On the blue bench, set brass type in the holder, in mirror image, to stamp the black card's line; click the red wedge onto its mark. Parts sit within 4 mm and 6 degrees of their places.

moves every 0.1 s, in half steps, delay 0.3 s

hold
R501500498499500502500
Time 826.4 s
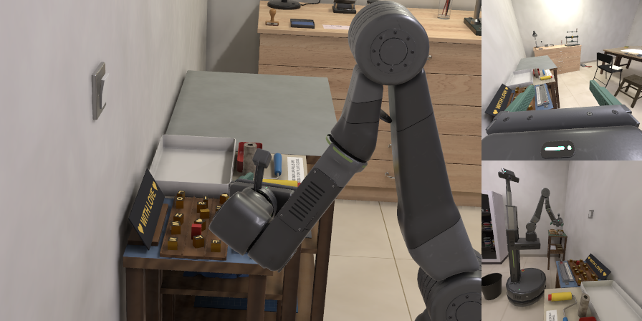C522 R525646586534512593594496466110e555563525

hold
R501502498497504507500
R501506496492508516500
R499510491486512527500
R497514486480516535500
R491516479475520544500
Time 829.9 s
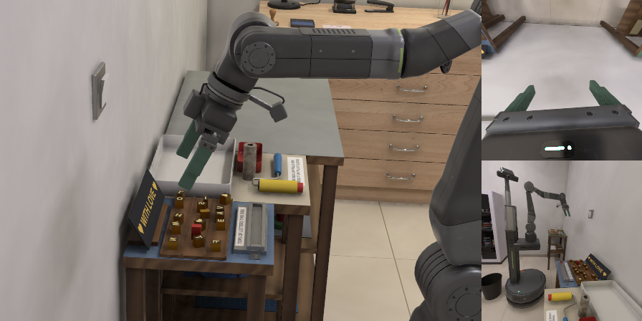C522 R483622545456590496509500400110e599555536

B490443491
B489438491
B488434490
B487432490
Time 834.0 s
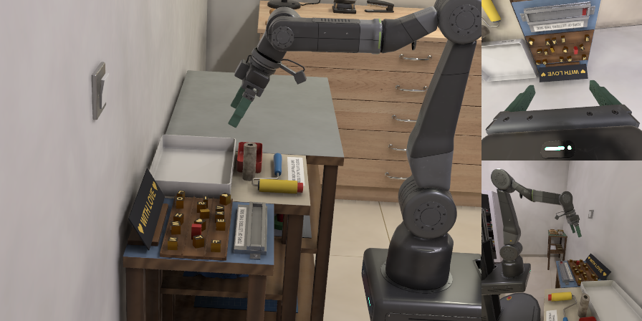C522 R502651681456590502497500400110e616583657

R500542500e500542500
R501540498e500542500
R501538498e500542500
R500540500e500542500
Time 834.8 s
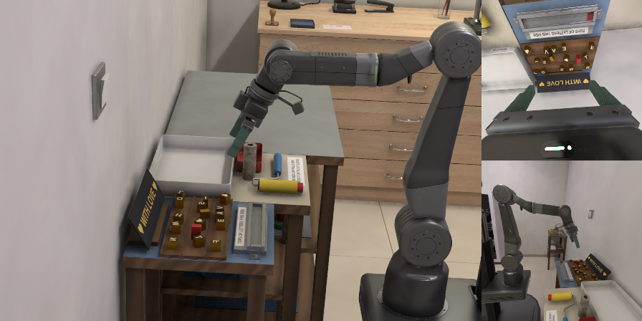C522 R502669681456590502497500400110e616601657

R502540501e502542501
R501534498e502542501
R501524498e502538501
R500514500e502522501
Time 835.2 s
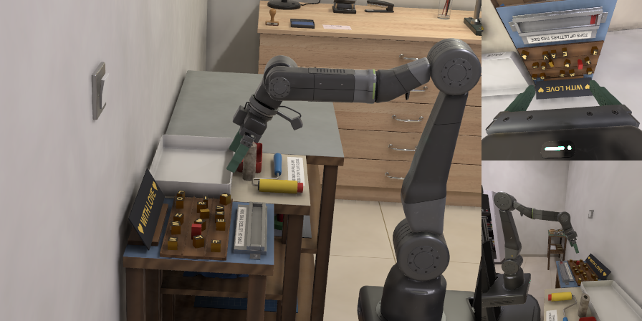C522 R502678681456590502497500400110e616610657

hold
hold
hold
hold
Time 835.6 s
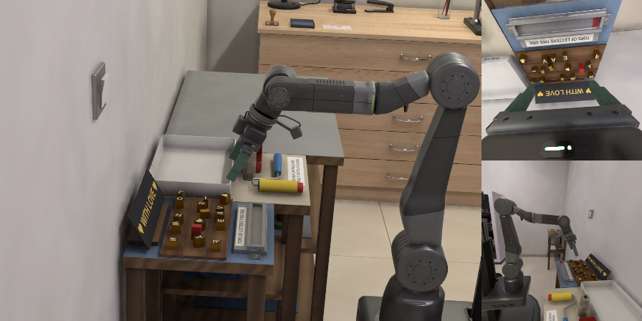C522 R502681681456590502497500400110e616615657

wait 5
R500500500500500500460
R500502504500502500460
R499508515499508502460
R496526539500520504500
R494546566502534507460
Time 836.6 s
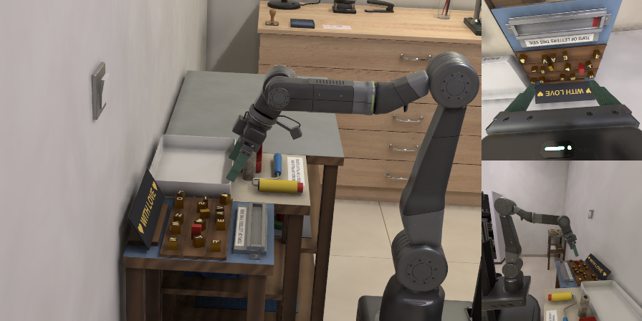C522 R502682681456590502496500400110e616615657

R490572595503548510460
R489590614504556512500
R491590603505552510500
R493574581503542508500
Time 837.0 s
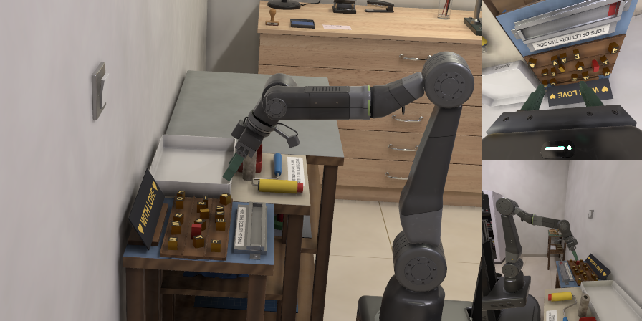C522 R501691695454588513473500404070e611615657

R496546550502528505500
R499524525503514503500
hold
hold
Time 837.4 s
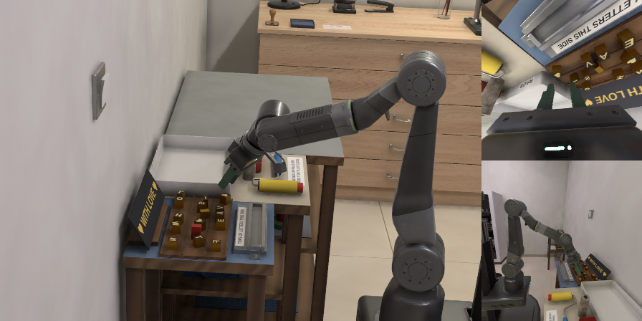C522 R499707712456585529445500417030e600616660

hold
R500500500
hold
hold
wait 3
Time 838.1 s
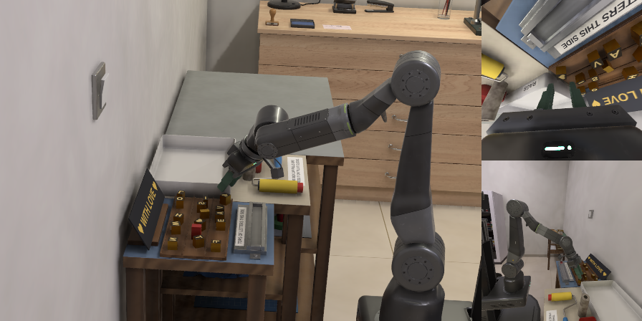C522 R499708713456584531443500418030e598616661

R500508500500502500500
R500518500
R500526500500502500500
R502528501
R500524500
R503516499
hold
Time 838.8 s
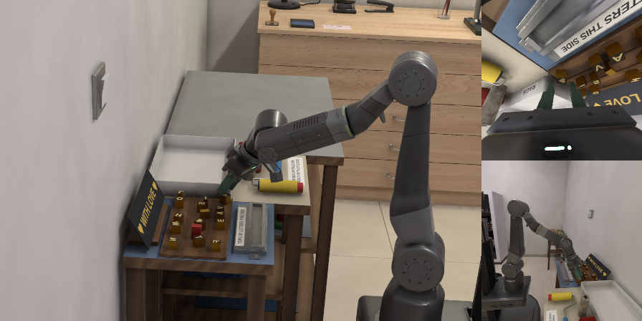C522 R499712714456584531442500419030e596616661

hold
hold
R500500500500500500484
hold
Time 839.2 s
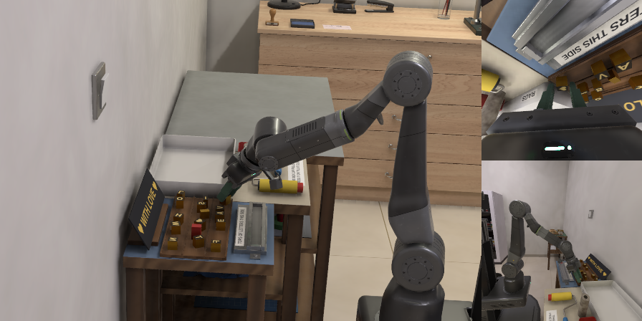C522 R499715714456584531442500419030e595616662

hold
hold
hold
hold
R501498498500500500492
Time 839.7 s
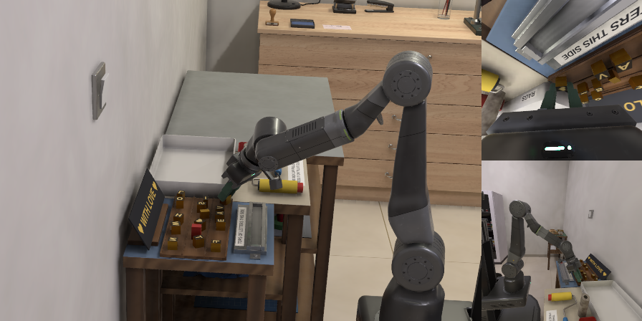C522 R499715713456584531442500419021e594616662

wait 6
R503498499
hold
hold
R502484501
R503466499
R503448499499502502500
R505442498499506502500
R512452496502516501500
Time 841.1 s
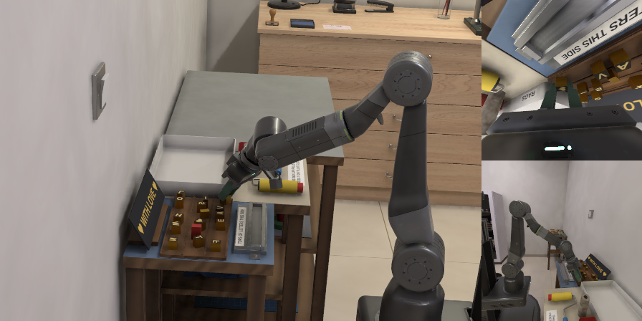C522 R499713714456584531442500419021e596616661

R522470491502530501500
R533488485500548500500
R546496479500562500500
R556500476500574500500
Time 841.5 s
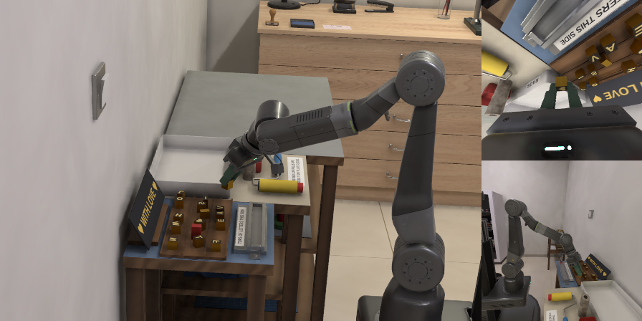C522 R501703713458584535435500424021e602615659

R559502475500578500500
R553508477498572499500
R546516481498560499500
R531522486500542500500
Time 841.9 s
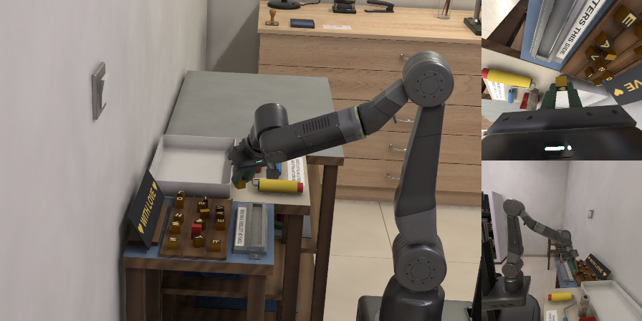C522 R511702708479584550407500462021e603615658

R519522490500526500500
R510518495500514500500
R505512498
hold
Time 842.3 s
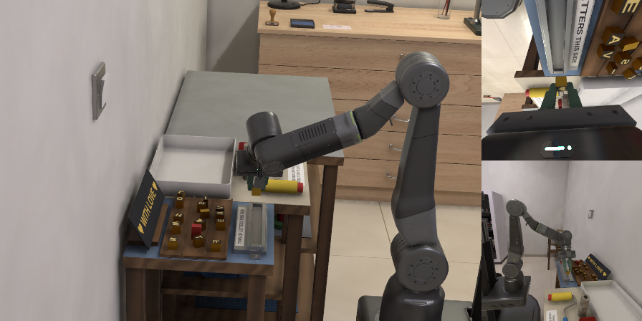C522 R519705705500584555400500500021e599616657

R500500500
hold
hold
hold
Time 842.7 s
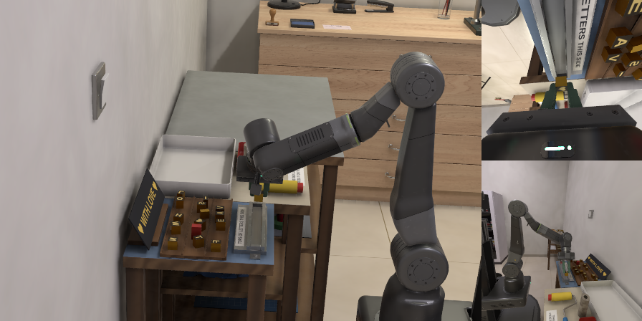C522 R520708704502584554400500504021e598616657

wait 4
R500506500
R500514500
R502520501
R503520499
R501516498
R500512500
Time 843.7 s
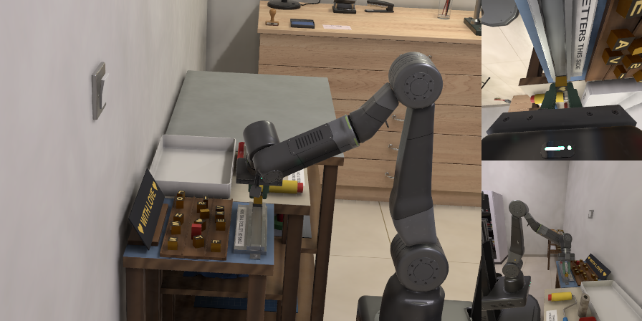C522 R520710705502584554400500504021e597616657

R501510503498500499500
R503506503
R503502503
R503500503
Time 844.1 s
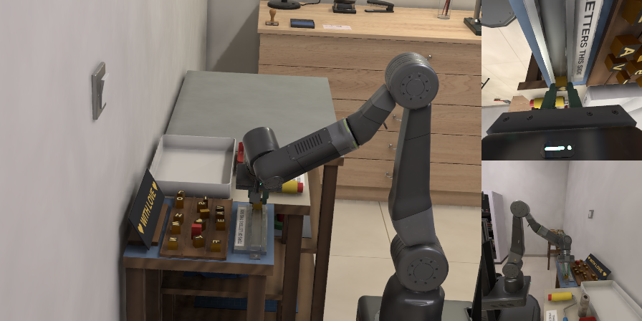C522 R520714705502584554400500504021e595616658

hold
hold
R502498501
hold
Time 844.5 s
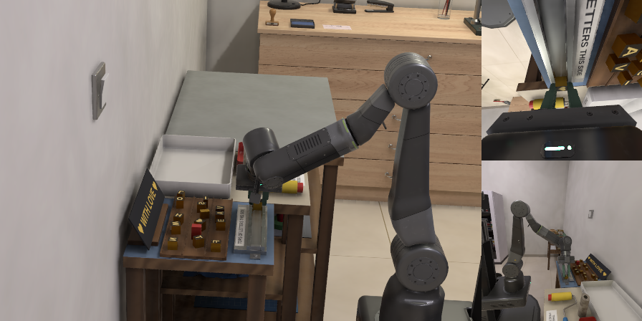C522 R520714705502584554400500504021e595616658

hold
hold
R502500501501500498512
hold
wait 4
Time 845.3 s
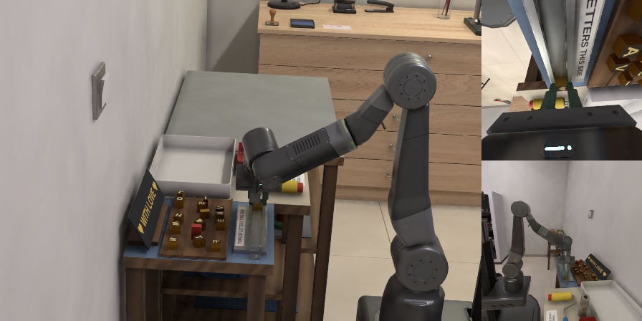C522 R520714705502584554400500504033e594616658

R501496498
R501488498
R500476500
R496464499
R492458493
R471466481502496501500
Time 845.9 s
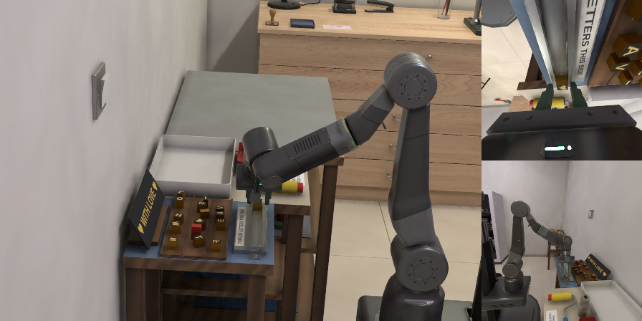C522 R520712705503584554400500504033e596616658

R451478466502492501500
R425490450502490501500
R404496436502488501500
R393500428504486500500
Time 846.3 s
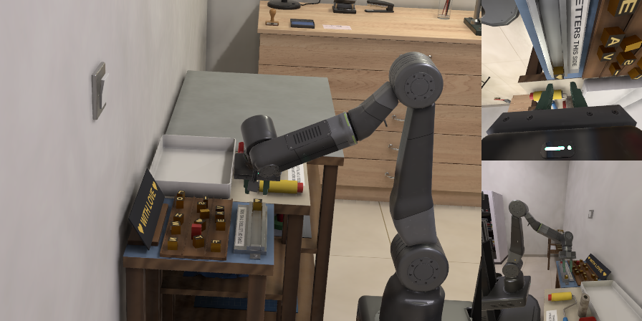C522 R516705702501584554400500502033e595616657

R387500425504486501500
R391504427502486501500
R398508431502486501500
R417512443502488501500
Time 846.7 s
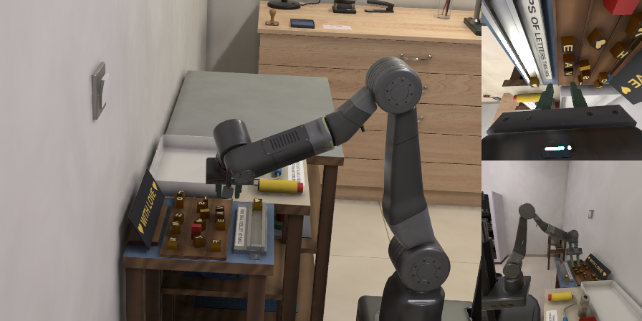C522 R495704689496583556400500493033e579620652

R439512458501492503500
R465508478
R485504490500498500500
R497502497500498500500
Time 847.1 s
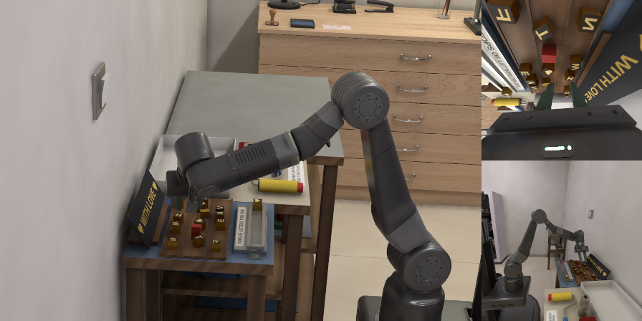C522 R474706675491582557401501484033e564627646

R500500500
hold
hold
hold
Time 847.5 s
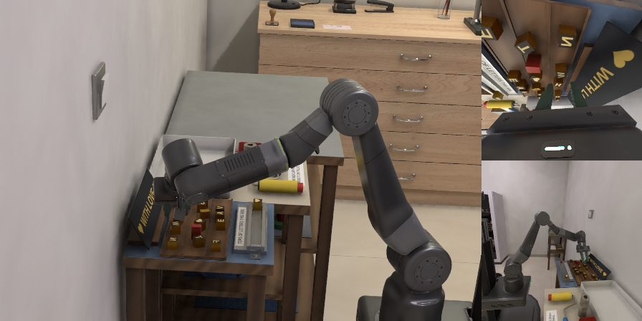C522 R471708673490582557402500483033e562628645

hold
hold
R504498501
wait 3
R502508501
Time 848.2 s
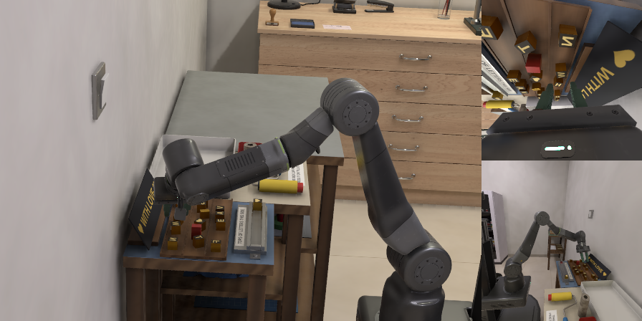C522 R471707673490582557402500483033e562628646

R502520501
R500526500
R502528501
R502522501
R502514501500500500481
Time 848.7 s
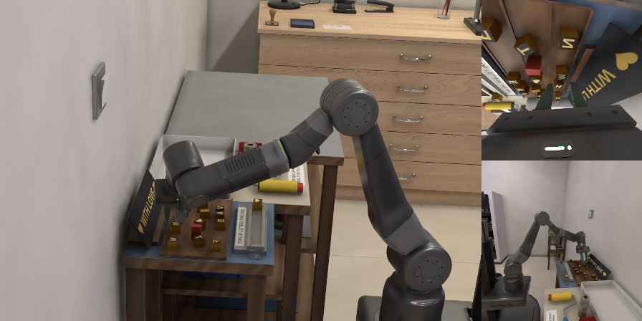C522 R471710673490582557402500483033e561629645

R502506501
R502502501
hold
R502498501
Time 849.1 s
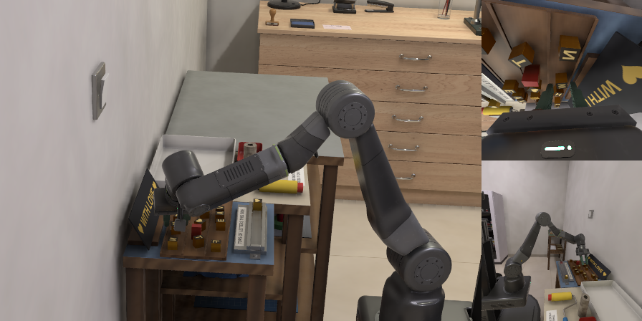C522 R471715673490582557402500483031e560629645

R502484501499500502492
R502468501
R504450501
R504440501500496500500
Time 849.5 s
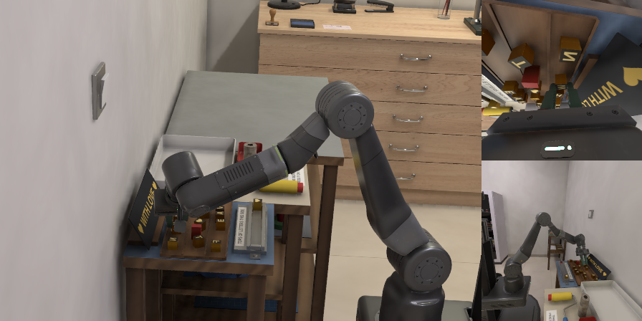C522 R471714673490582557402500483021e560629645

R509450505500484500500
R515470510500470500500
R526486516500452500500
R535494520500436500500
